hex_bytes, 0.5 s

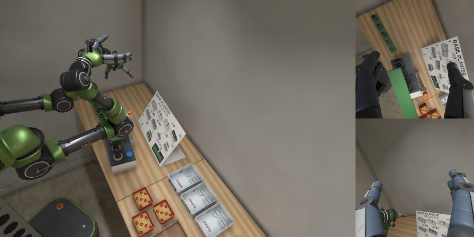R -203 454 833, 68 -8 73, 73 18 -67, 126, tips 0 -75 145, 12 74 147, -12 74 146. L -263 772 1079, 7 94 33, 100 -8 1, 126, tips 0 75 146, 12 -74 146, -12 -74 146. Base. Camera 1221, 8 71 70, 99 -11 0

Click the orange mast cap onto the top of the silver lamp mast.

done
